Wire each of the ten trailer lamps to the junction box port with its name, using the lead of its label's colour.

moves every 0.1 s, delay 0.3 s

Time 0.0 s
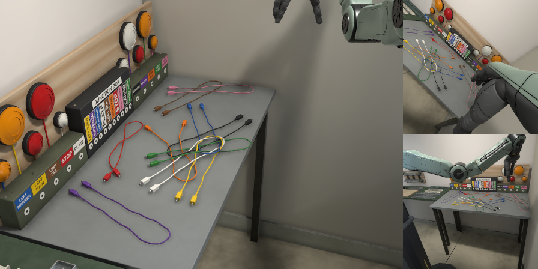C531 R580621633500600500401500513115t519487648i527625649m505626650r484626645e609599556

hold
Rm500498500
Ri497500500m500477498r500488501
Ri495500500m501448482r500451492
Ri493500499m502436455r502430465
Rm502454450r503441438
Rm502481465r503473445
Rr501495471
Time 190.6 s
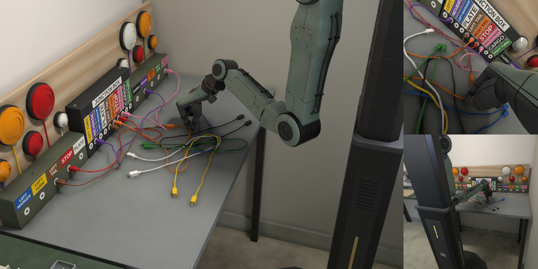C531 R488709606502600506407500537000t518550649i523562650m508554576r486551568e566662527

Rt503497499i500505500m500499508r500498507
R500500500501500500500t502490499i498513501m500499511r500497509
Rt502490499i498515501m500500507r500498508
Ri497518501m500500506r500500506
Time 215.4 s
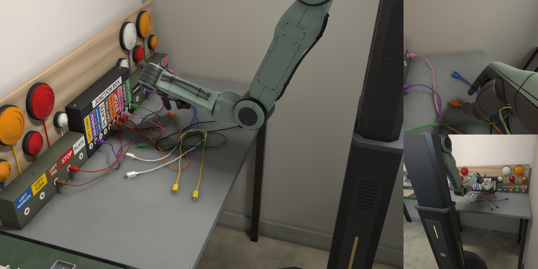C531 R472696620479588542589499546010t519536648i521577650m508553590r487548579e536656541

hold
R497505504500499500500
R495510509500498500500
R492516515500496500500
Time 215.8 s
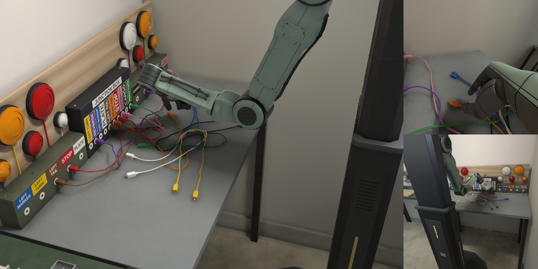C531 R473697620479588542590500544010t519536648i521577650m508553590r487548579e536656541

R490521518500495500500
R492521515
R495517509500498500500
R498511504
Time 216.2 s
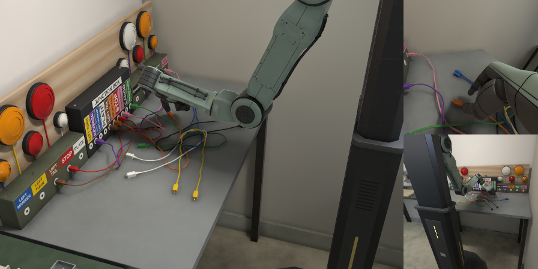C531 R471701624478588542588500547010t519535648i521577650m508553590r487548579e534655543

R500506501
R500503500
hold
R500500500
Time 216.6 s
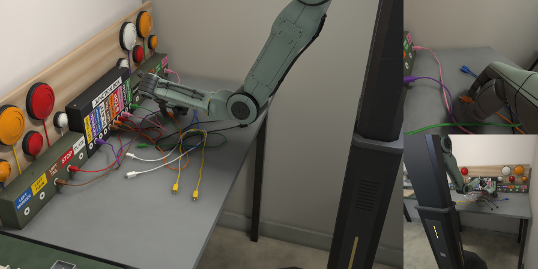C531 R468709629477588541586499550010t519535648i521577650m508553590r487548579e532654545

hold
Rt500504500i500497500
R500500500
Ri500496500
Rt500503500i501496500
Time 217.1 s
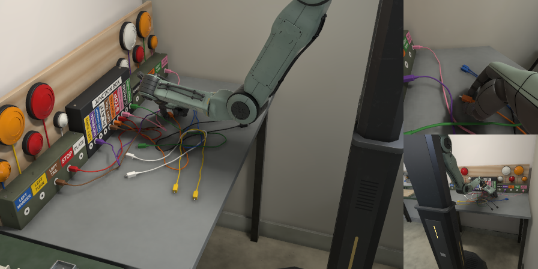C531 R468709629477588541586499550010t519536648i521577650m508553590r487548579e532654545

hold
Rt500503500i501496500
Rt500501500i500501500
Rt500505499i500495499m500500499r500500499
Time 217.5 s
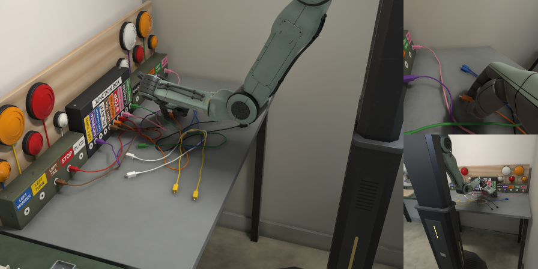C531 R468709629477588541586499550004t520540648i521573650m508553590r487548579e532654545

Rt501511496i501489496m500499496r500500497
Rt502516495i503483494r500500496
Rm500500496
R500501500t502516495m500500496r500500497
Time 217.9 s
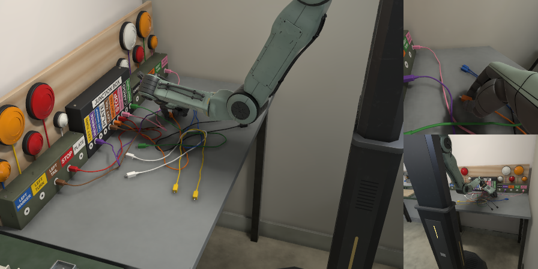C531 R468709629477588541586499550002t520541648i522572650m508553590r487548579e532654545

Rm500500496r500500497
R500500500t502515495i502484494m500500496r500500497
R500496500m500500496r500501497
R500490500
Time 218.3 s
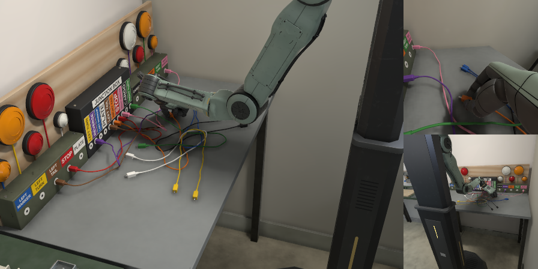C531 R468709629477588541586499550000t520543648i523570650m508552584r487548575e532654545

R500482500m500500496r500501497
R501478500
R500481500m500501498r500501497
R500487500
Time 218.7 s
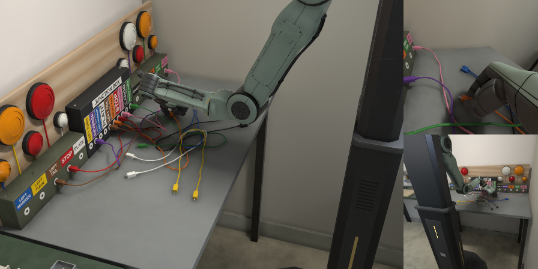C531 R468707629477588541586500550000t520543648i522570650m508552579r487549571e532654545

R499493500
Rm500501499r500501499
hold
hold
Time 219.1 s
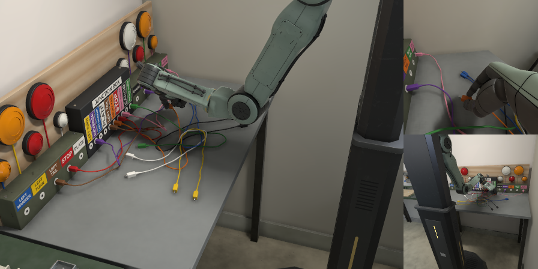C531 R468699629477588541586500550000t520543648i522570650m508553577r486550568e532654545

hold
R500499506
R499497513500499500500t503517495i502483494
R497495524t503517494
R495494533500498501500
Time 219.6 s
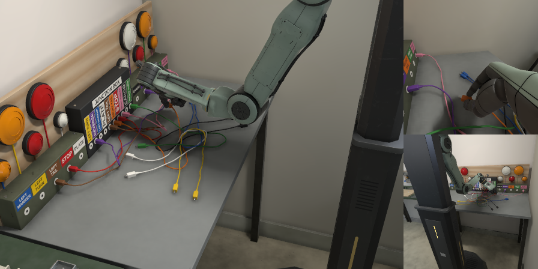C531 R468699629477588541586499550000t520543648i522570650m508554576r486551567e532654545

R494493542500497501500
R494495548500497500500i503482493
R494497551500497500500
R494498551500497500500
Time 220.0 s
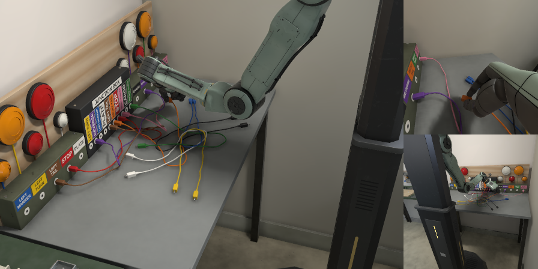C531 R467697638476588540585500552000t520543648i521570650m508554576r486551567e529652550

R496499551500497501500
R498499550501497501500
R499501545501497500500
R498504539500497500500
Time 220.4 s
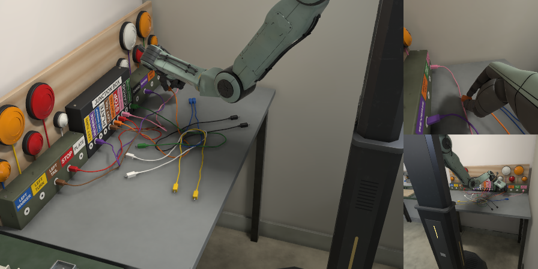C531 R465696660474589538583500556000t520543648i521570650m508554576r486551567e523644563

R496507529
R494508518
R494507509
R496505503501499500500
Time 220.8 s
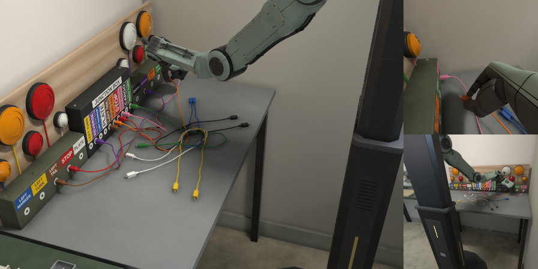C531 R465697680472589537580500560000t520543648i521570650m508554576r486551567e517633577

R498503500
hold
hold
hold
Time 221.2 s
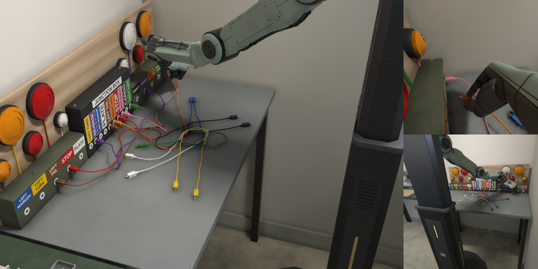C531 R463700686472588537580500560000t520543648i521570650m508554576r486551567e513625583

R499499499500498500500
R498497498500496500500
R497496496500493500500
R496495494500489501500
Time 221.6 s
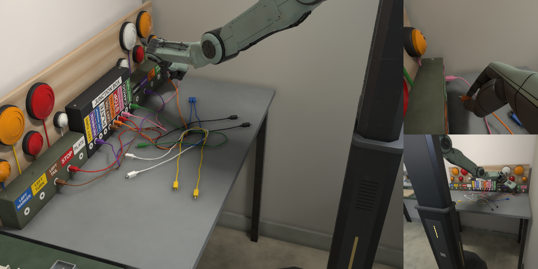C531 R463700686471588537579500561000t520543648i521570650m508554576r486551567e513624583

R495495492500486501500
R494496491500484500500
R495497491500484500500
R497498491500484500500
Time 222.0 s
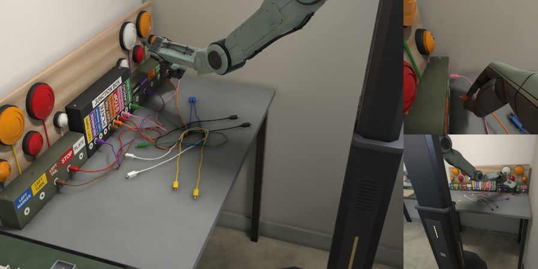C531 R461698683466588533571501571000t520543648i521570650m508554576r486551567e517631579

R498499491500485500500
R498501492500486501500
R497505494500490501500
R495507497500494501500
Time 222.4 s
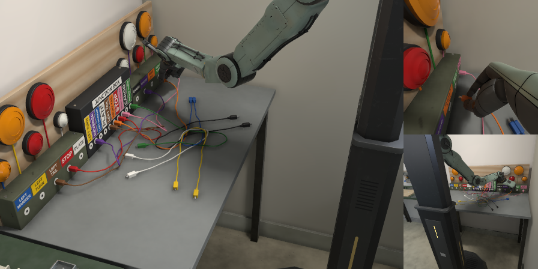C531 R458697679460588524552500586000t520543648i521570650m508554576r486551567e525640573

R494508499500496500500
R495507500
hold
R499500500
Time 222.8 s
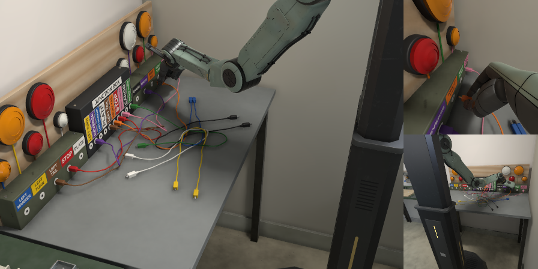C531 R456699677456588518540501592000t520543648i521570650m508554576r486551567e528643571

hold
hold
R498500502501497500500
R497500503501494500500
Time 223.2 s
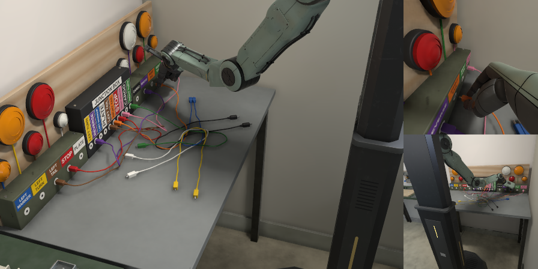C531 R455701677456588518539501592000t520543648i521570650m508554576r486551567e528642572

R496500503500494500500
R495500503500495500500
R495500502
R496501500
